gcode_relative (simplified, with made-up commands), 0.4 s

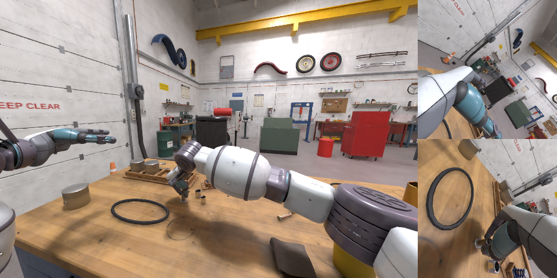R 783 306 45, 32 -13 -94, 39 92 0, 4, tips 22 40 153, 24 74 154, 8 54 90. L 599 481 327, 85 -52 -9, -52 -85 1, 119, tips 21 13 152, 30 -130 154, 6 -130 154. Camera 261 26 410, 94 28 -19, 28 -96 0

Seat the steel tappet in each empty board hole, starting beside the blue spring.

T1 G91 G1 X0.0 Y0.0 Z0.0 A0.0 B0.0 C0.0 S0.0
T1 M100 (thumb) 0.1 1.4 -0.7
T1 M100 (index) 0.4 -2.6 -0.5
T1 M100 (middle) 0.1 0.1 -6.0
